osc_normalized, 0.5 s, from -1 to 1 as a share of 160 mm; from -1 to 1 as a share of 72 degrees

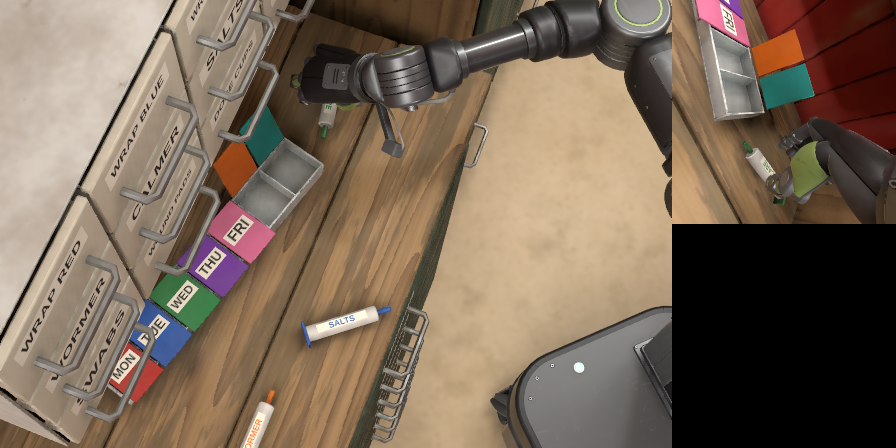R 410 -549 56, -19 -28 -94, 83 -55 0, 41, tips 16 21 113, 25 78 114, 6 78 114, -12 46 64, -26 44 58. Camera 692 132 1482, -14 -33 -93, -92 40 0

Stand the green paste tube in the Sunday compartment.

[-0.024, -0.020, -0.213, 0.000, 0.000, 0.000, 0.22, 0.006, 0.047, -0.006, 0.001, -0.026, 0.000, 0.000, -0.021, 0.000, 0.000, 0.001, -0.006, 0.000, 0.000, -0.006]
